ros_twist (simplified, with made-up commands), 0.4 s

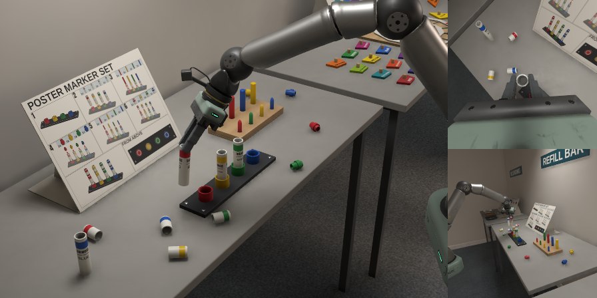R 723 -26 964, 52 26 -81, 29 -95 -11, 24. Base. Camera 529 1259 1712, 7 -86 -51, -100 -7 -1

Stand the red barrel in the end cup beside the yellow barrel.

twist: {linear: {x: -0.088, y: -0.066, z: -0.069}, angular: {x: -0.30, y: 0.14, z: 0.09}}
gripper: {position: 0.000}
cmd_vel: {linear: {x: 0.000, y: 0.000}, angular: {z: 0.000}}
